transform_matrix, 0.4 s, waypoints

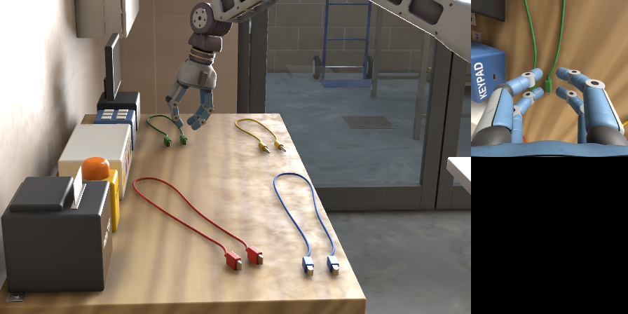R 931 -446 50, 25 3 -97, -92 -31 -24, 21, tips 18 -18 146, 18 18 146, -18 18 146, -18 -18 147. Base. Camera 892 1243 536, -5 -94 -32, -100 4 1
matrix: 0.302 -0.921 0.246 0.931 -0.952 -0.306 0.026 -0.446 0.052 -0.242 -0.969 0.050; gripper: 0.021; thumb: 0.018 -0.018 0.146; index: 0.018 0.018 0.146; middle: -0.018 0.018 0.146; ring: -0.018 -0.018 0.147
base: 0.000 0.000 0.000

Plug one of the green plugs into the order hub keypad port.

matrix: 0.295 -0.907 0.299 0.928 -0.954 -0.297 0.039 -0.447 0.053 -0.297 -0.953 0.030; gripper: 0.000; thumb: 0.018 -0.003 0.142; index: 0.018 -0.001 0.140; middle: -0.018 -0.001 0.140; ring: -0.018 0.001 0.140
